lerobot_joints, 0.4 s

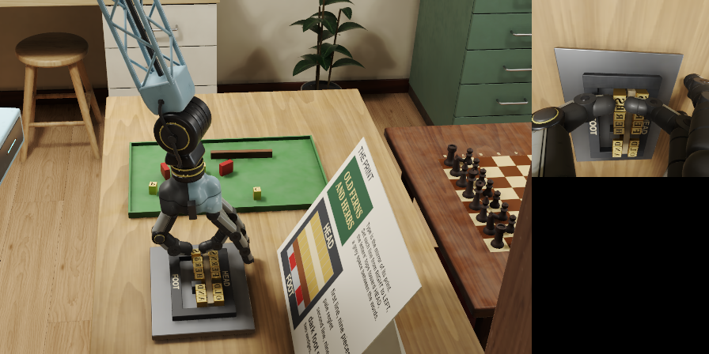R joints -6 28 -8 131 14 18 -24, 556 -6 45, 7 1 -100, 98 17 7, 10, tips 0 -19 158, 30 94 176, 0 15 160, -30 95 176. Torso joints 513. Camera 698 -1245 1030, -1 84 -55, 100 3 3
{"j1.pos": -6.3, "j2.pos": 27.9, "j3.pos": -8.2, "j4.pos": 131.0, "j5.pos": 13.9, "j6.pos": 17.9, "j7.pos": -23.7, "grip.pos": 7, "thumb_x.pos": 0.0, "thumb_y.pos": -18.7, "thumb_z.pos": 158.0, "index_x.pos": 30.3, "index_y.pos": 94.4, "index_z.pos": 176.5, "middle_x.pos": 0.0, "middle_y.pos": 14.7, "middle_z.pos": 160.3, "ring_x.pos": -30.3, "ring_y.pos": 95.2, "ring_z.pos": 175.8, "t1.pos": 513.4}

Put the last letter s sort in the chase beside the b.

{"j1.pos": -6.0, "j2.pos": 28.8, "j3.pos": -7.8, "j4.pos": 130.7, "j5.pos": 14.2, "j6.pos": 17.3, "j7.pos": -23.9, "grip.pos": 0, "thumb_x.pos": 0.0, "thumb_y.pos": -13.4, "thumb_z.pos": 155.3, "index_x.pos": 30.3, "index_y.pos": 94.6, "index_z.pos": 176.3, "middle_x.pos": 0.0, "middle_y.pos": 7.1, "middle_z.pos": 156.5, "ring_x.pos": -30.3, "ring_y.pos": 94.9, "ring_z.pos": 176.0, "t1.pos": 513.4}
